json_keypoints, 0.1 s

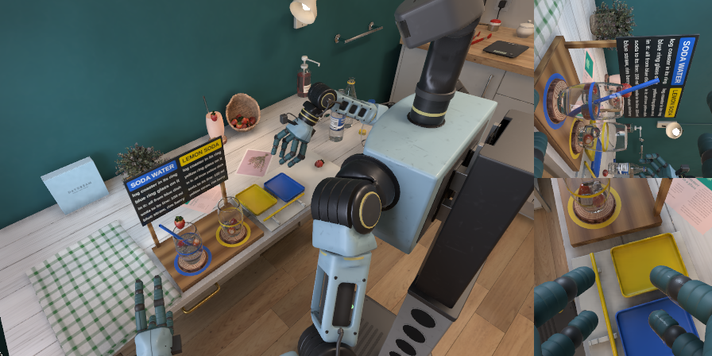R 430 -9 206, 22 56 -80, 93 -36 0, 37, tips 18 -27 131, 19 26 131, -19 27 131, -19 -27 131. L 334 528 166, 86 -51 -7, 3 -8 100, 112, tips 19 66 131, 19 -66 131, -19 -66 131, -19 66 131. Base. Camera -106 602 823, 53 -54 -65, -73 -68 -4
{"right": {"points": [404.1, -76.9, 301.7, 403.4, 0.8, 205.9, 456.5, -19.5, 206.0], "thumb": [18.4, -26.6, 130.7], "index": [18.6, 26.5, 130.9], "middle": [-18.6, 27.4, 130.8], "ring": [-18.6, -27.1, 130.8]}, "left": {"points": [231.0, 589.3, 174.1, 335.9, 523.0, 231.8, 331.9, 533.2, 100.6], "thumb": [18.6, 66.1, 131.1], "index": [18.6, -66.1, 131.0], "middle": [-18.6, -66.1, 131.0], "ring": [-18.6, 66.1, 131.0]}, "base": [0.0, 0.0, 0.000]}

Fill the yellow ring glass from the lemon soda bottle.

{"right": {"points": [404.7, -76.3, 301.4, 403.9, 1.4, 205.6, 457.2, -18.9, 205.7], "thumb": [18.4, -26.6, 130.6], "index": [18.6, 26.8, 130.3], "middle": [-18.6, 27.3, 130.8], "ring": [-18.6, -27.0, 130.7]}, "left": {"points": [232.8, 603.4, 173.4, 338.0, 537.2, 230.7, 333.7, 547.7, 99.5]}, "base": [-0.8, -10.6, 0.000]}
